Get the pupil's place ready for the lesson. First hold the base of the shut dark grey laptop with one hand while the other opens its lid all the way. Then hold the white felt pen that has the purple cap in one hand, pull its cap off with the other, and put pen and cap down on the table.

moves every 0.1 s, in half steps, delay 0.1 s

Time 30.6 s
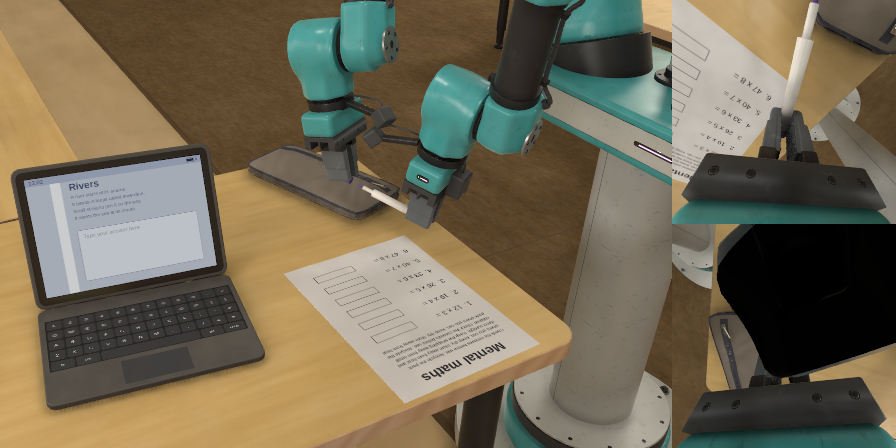C532 R505640512518598489448500414011 L532647493482598511552500586011

hold
hold
R492508485498500498500 L511500506496512497500
R487518469496500497500 L524502512493524493500
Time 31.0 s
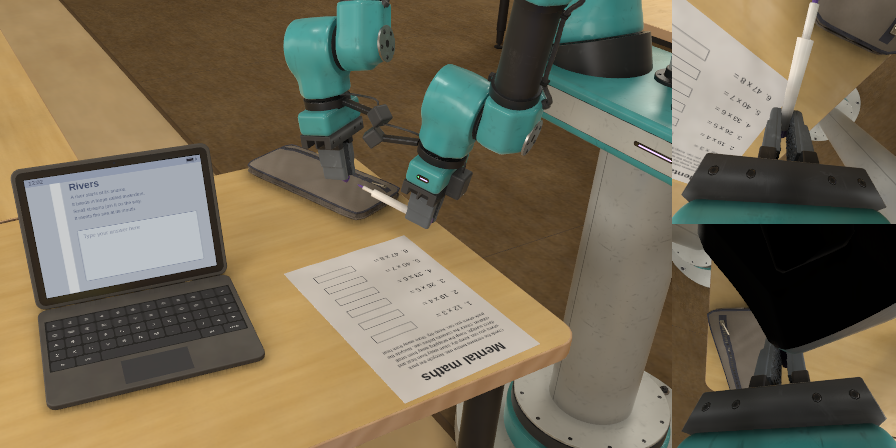C532 R504640511518598489448500414011 L533647493482598511553500585011

R486522465497500495500 L526506515489528490500
R483524467497500495500 L522510512490530488500
R485528471497500495500 L519514509490530488500
R488532476497500495500 L515520507489530490500
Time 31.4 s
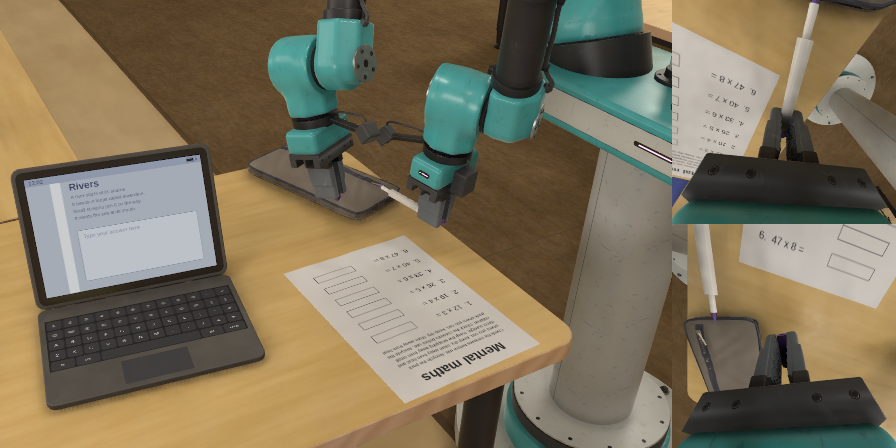C532 R500646503522596486448499414011 L538649496493600506572500569011

R491536482497500495500 L510526504489530490500
R494540487 L506528501489528490500
R497534493498500498500 L504526501
R498526498 L502522500498506500500
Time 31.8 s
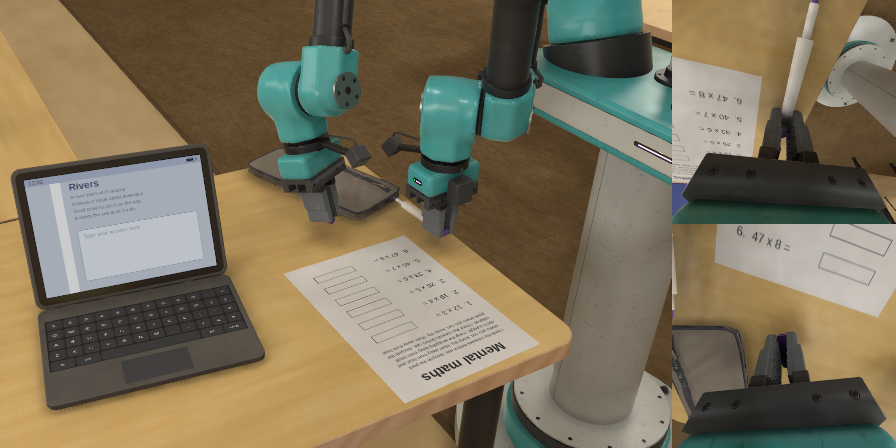C532 R499653500524596484448499414011 L540654497500600500583500555011

R500518500 L500518500500502500500
R500512500 L500512500
R500510500 L500510500
R500510500 L500510500
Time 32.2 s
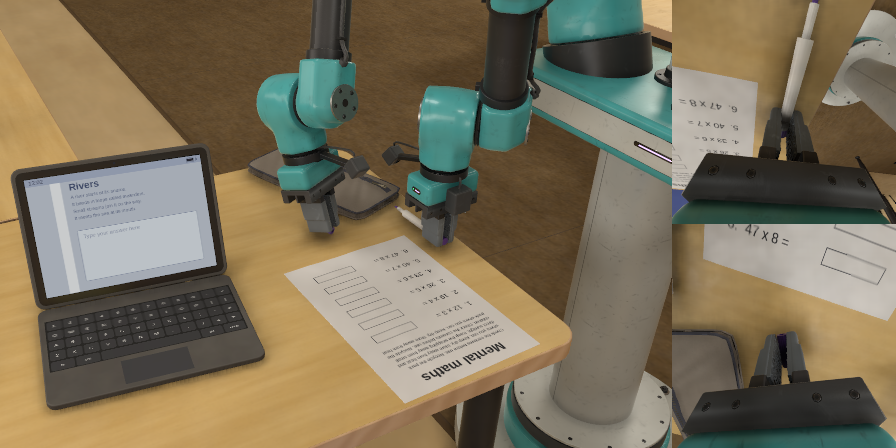C532 R499657500525596484448499414011 L540658497500600500584500554011

hold
hold
hold
R500500502500500500516 L500502500500500500516
hold
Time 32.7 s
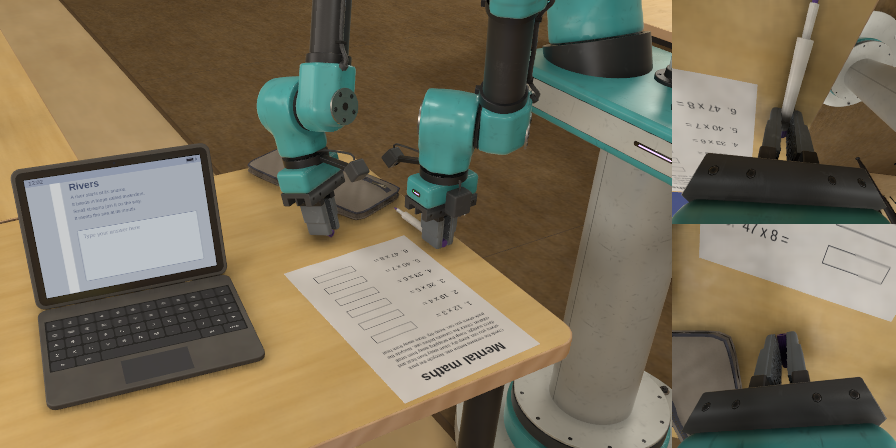C532 R499658500525596484448499414011 L540658497500600500584500554011

R500500500
hold
R500486500500500500507 L500486500500500500507
R500462500 L500462500
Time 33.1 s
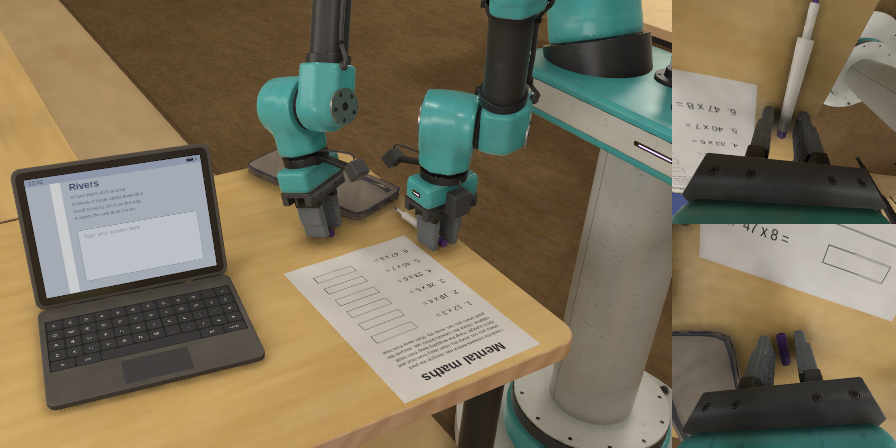C532 R499658500525596484448499414031 L540658497500600500584500554031

R497438504500500500516 L503438494498500500516
R494424513 L506426487
R490422521500500500524 L512424480500500498524
R485420526 L515422474
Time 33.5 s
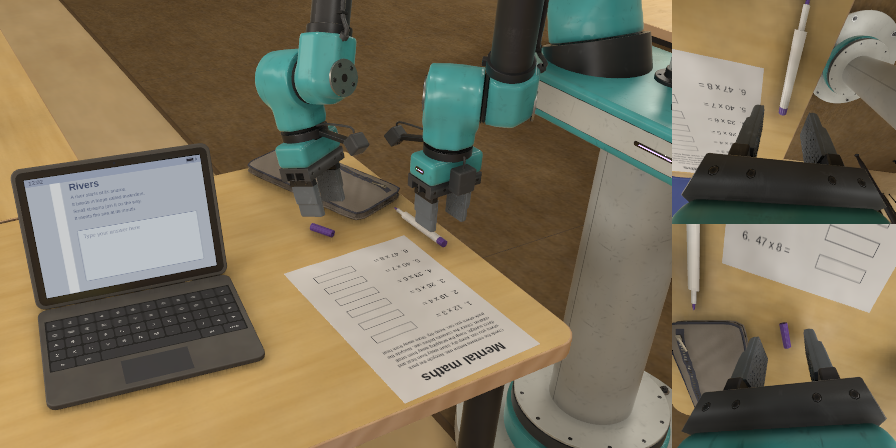C532 R498646502525596484448499414050 L541647495500600500584500554050

R485424528500500500526 L515424472500500500526
R485424530 L515424470
R488444522 L512444478
R494472511 L508472489
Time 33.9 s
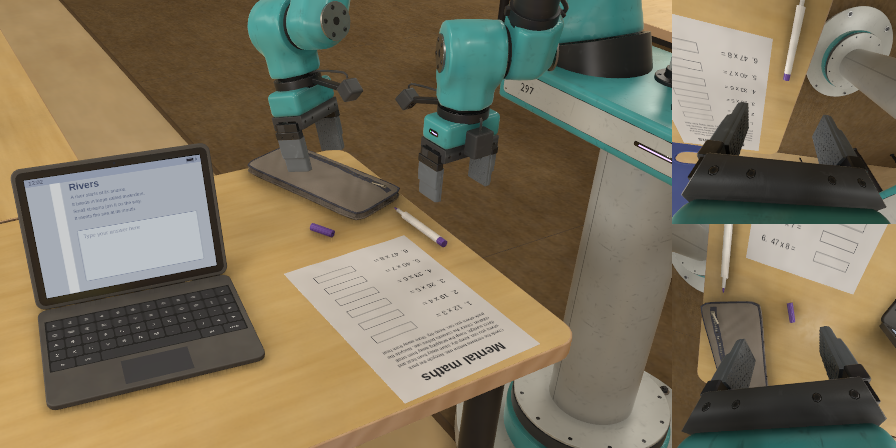C532 R495629508524596484448498414084 L544630489500600501584500554085

hold
hold
hold
hold
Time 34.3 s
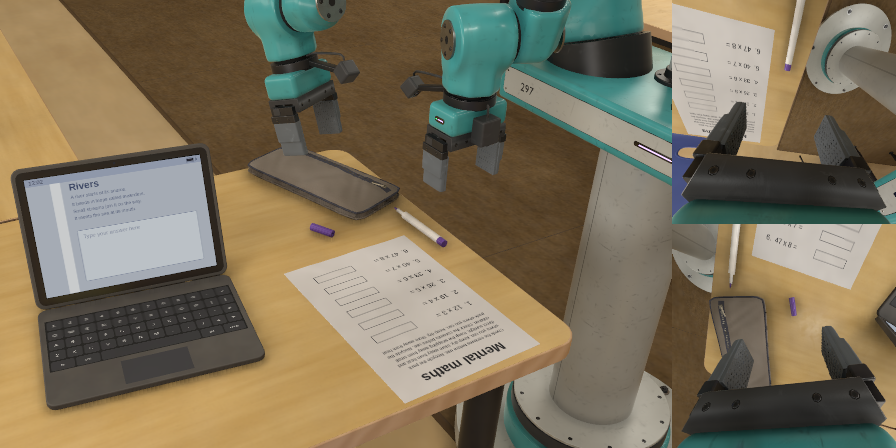C532 R494625509524596484448499414085 L545626488500600500584500554085

hold
hold
hold
hold
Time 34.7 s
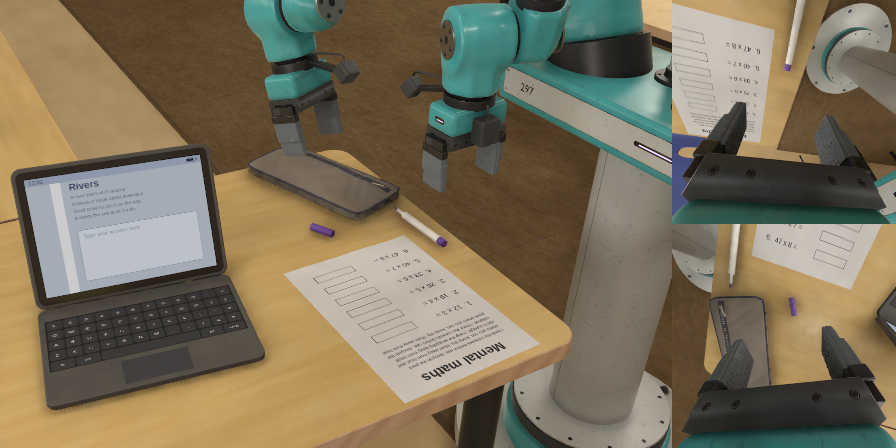C532 R494625509524596484448499414085 L545626488500600500584500554085

hold
hold
hold
hold
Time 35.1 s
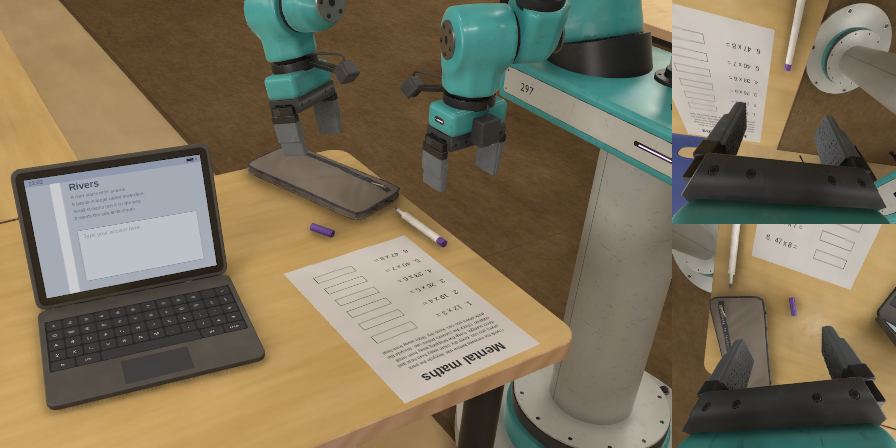C532 R494625509524596484448499414085 L545626488500600500584500554085

done
